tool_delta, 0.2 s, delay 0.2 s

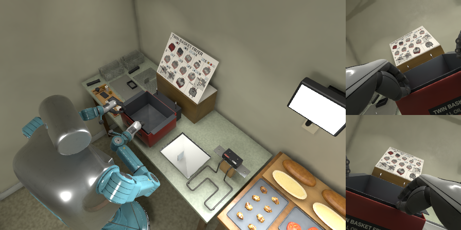R -215 1158 835, 17 75 64, 70 -55 46, 5, tips 16 38 124, 22 60 126, 4 57 127. L -337 1158 959, 59 78 23, -48 56 -67, 6, tips 15 -38 123, 21 -60 126, 4 -58 125. Base. Camera 2139, -1 78 62, 100 1 0

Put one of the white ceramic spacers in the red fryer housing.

R511517478500500500520t500490501i500507500m500510499 L509484478500500500518t500510501i500492500m500491500 B500500500
